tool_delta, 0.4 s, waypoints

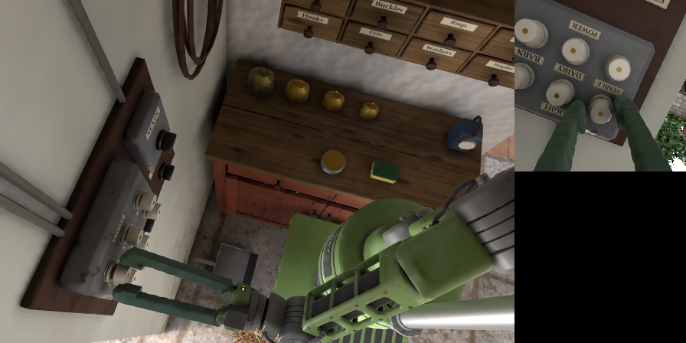R -180 744 83, -97 0 26, -23 50 -84, 44. Camera 2234, 6 93 36, 100 -7 0

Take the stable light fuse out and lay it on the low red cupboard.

R500500499500500532500
